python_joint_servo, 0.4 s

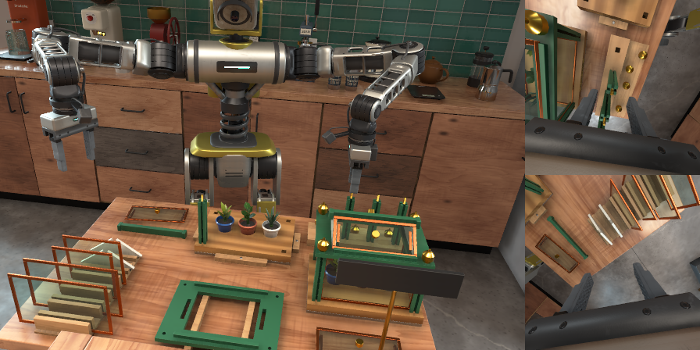R joints 124 71 -121 99 -80 90 -26, 420 -391 282, 0 0 -100, 78 -62 0, 66. L joints 114 64 -125 113 -85 74 -58, 399 298 199, 0 0 -100, -97 24 0, 48. Torso joints 480. Base. Camera 1379 -76 735, -88 12 -46, 11 99 5
right.servo_j([2.156, 1.233, -2.105, 1.733, -1.388, 1.565, -0.454])
right.gripper.move(0.066)
left.servo_j([1.991, 1.109, -2.173, 1.966, -1.482, 1.298, -1.021])
left.gripper.move(0.048)
torso.move(0.480)
base.move(0.000, 0.000, 0.000)

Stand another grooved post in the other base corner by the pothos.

right.servo_j([2.152, 1.234, -2.108, 1.735, -1.391, 1.558, -0.453])
left.servo_j([1.859, 1.102, -2.135, 1.944, -1.558, 1.240, -1.006])
torso.move(0.483)
